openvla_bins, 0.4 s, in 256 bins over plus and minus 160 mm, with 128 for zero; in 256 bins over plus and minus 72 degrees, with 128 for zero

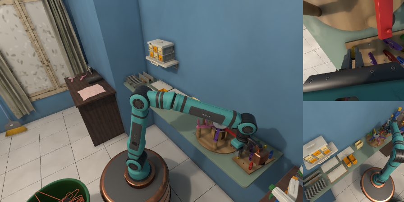R 492 297 943, 11 83 54, 91 -31 29, 9. Base. Camera 1718, -11 -83 -55

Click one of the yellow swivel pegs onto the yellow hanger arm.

120 83 101 128 128 128 0 128 128 128
